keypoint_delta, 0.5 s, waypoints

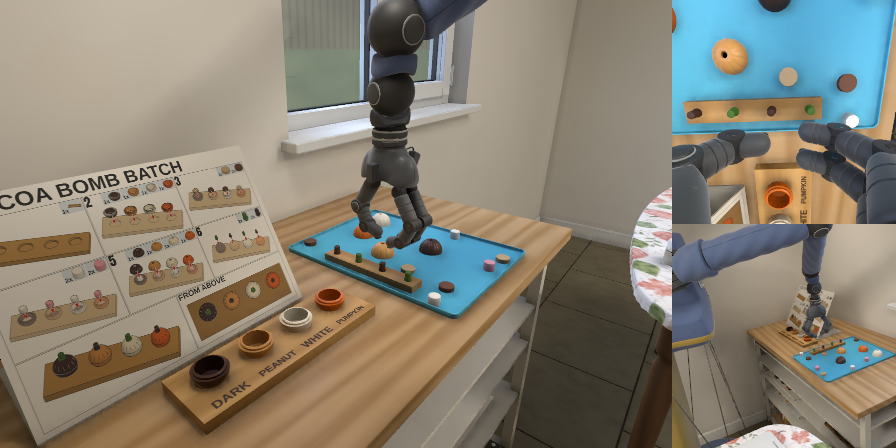R 90 320 715, 0 100 0, 68 0 -74, 26, tips 0 -25 159, 15 23 160, -15 24 160. Base. Camera 415, -1 37 93, 100 1 0

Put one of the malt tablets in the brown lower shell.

R544518539497501490503501509t500500500i500500500m500500500 B500500500
